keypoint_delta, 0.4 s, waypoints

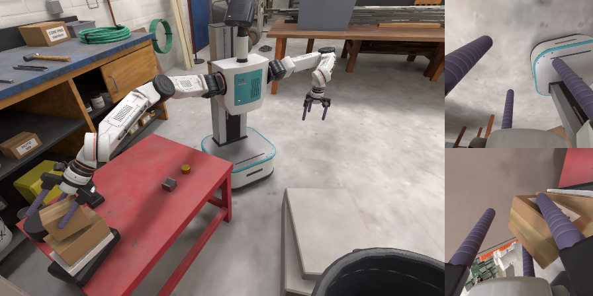R -533 540 404, -58 61 -53, -36 39 85, 83. L 517 687 1193, 0 100 0, -89 0 -46, 116. Camera 804, -2 61 79, 100 4 0

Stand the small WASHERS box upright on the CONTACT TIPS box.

R503508501509486473488514530 L501500501500501499500501499
